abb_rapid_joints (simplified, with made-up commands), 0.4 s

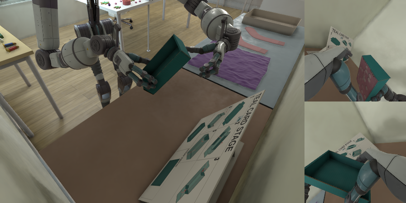R joints 22 20 -22 126 0 -47 93, 659 -41 183, 52 76 -39, 84 -55 4, 119, tips 21 -19 149, 30 131 153, 6 129 155. L joints 64 46 -51 83 141 -51 -5, 727 112 228, -42 -88 -21, -90 44 -5, 119, tips 22 37 139, 30 -151 139, 6 -152 139. Torso joints 496. Base. Camera 1136 -378 596, -57 41 -71, 57 82 2
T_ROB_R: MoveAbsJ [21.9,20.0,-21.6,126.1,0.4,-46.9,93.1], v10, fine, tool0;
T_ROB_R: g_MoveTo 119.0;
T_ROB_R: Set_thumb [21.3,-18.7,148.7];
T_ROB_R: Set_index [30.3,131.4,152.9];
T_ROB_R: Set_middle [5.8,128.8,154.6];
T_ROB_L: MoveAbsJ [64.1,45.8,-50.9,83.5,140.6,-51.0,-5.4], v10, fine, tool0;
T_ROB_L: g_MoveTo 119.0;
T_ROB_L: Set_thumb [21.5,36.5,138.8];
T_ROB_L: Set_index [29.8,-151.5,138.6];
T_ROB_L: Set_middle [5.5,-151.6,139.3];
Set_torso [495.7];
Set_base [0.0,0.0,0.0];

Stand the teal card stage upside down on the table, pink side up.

T_ROB_R: MoveAbsJ [19.1,18.1,-18.9,121.3,4.4,-27.8,97.6], v50, fine, tool0;
T_ROB_R: g_MoveTo 113.2;
T_ROB_R: Set_thumb [20.9,-8.6,150.6];
T_ROB_R: Set_index [29.4,114.1,157.6];
T_ROB_R: Set_middle [6.0,122.5,155.5];
T_ROB_L: MoveAbsJ [55.7,42.2,-41.9,86.9,143.8,-47.1,1.5], v100, fine, tool0;
T_ROB_L: Set_thumb [21.6,36.5,138.8];
T_ROB_L: Set_index [29.8,-151.0,138.7];
T_ROB_L: Set_middle [5.5,-151.3,139.8];
Set_base [0.0,-0.1,0.0];
